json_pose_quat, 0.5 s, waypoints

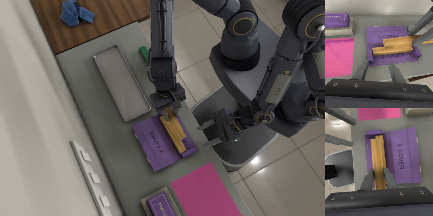R 451 -102 90, 11 35 -93, 98 -20 4, 27. L 405 29 73, 70 -30 -64, -39 -92 0, 52. Base. Camera 678 135 1021, -22 -28 -93, -78 62 0
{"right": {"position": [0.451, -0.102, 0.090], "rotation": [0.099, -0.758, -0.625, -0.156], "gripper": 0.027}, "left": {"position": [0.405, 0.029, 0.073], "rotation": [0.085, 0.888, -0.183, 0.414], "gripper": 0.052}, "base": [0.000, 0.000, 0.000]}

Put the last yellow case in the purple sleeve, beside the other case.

{"right": {"position": [0.432, -0.065, 0.060], "rotation": [0.110, -0.760, -0.626, -0.135], "gripper": 0.021}}
